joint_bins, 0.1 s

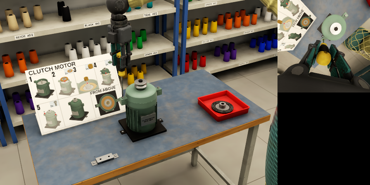R joints 125 13 58 82 128 75 142, 798 63 355, 0 1 -100, -100 -4 0, 31. Torso joints 622. Base. Camera -16 837 882, 59 -63 -52, -74 -67 -3

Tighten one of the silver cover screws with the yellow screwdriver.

128 129 130 127 127 131 117 3 128 128 128 128
